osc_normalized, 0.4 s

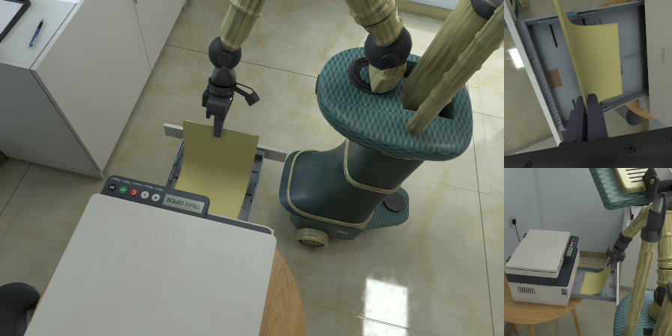R 444 254 197, -1 34 -94, -1 94 34, 3. Camera 297 769 992, 4 -47 -88, -97 -21 7

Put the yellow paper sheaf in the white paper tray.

[0.006, -0.072, -0.294, 0.080, -0.006, 0.018, 0.99]
